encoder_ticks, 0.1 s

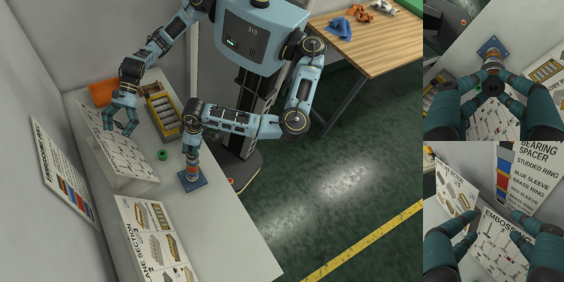R joints 32 29 -28 102 33 -60 100, 638 -136 1127, 75 35 -56, 42 -91 0, 51, tips 19 -34 131, 19 34 131, -19 34 131, -19 -34 131. L joints 73 27 -83 93 75 -89 -90, 478 74 1035, 1 0 -100, 90 44 0, 12, tips 19 14 129, 19 -14 130, -19 -14 129, -19 13 129. Torso joints 849. Base. Camera 872 422 1893, -46 -31 -83, -64 76 7
2413,2375,1726,3210,2428,1370,3183,51,19,-34,131,19,34,131,-19,34,131,-19,-34,131,2879,2361,1104,3101,2897,1033,1025,12,19,14,129,19,-14,130,-19,-14,129,-19,13,129,849,0,0,2048

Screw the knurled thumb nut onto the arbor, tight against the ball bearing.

2413,2374,1726,3210,2428,1370,3183,52,19,-34,131,19,34,131,-19,33,131,-19,-34,131,2895,2363,1083,3104,2908,1048,643,0,18,6,127,20,-1,125,-18,-1,124,-18,-1,123,849,0,0,2048
